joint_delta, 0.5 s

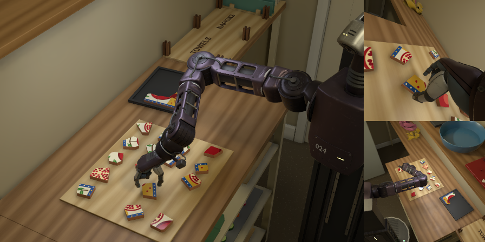R joints 60 82 -77 117 40 -72 87, 438 -395 44, 0 -1 -100, 76 -65 1, 32, tips 13 8 105, 12 70 106, 5 37 62, -9 34 55, -18 33 50. Torso joints 653. Base. Camera 1179 465 1138, -57 -56 -60, -70 71 1

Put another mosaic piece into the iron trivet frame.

R490498495494495515502499t500500500i500500500m500500500r500500500l500500500 B500500500
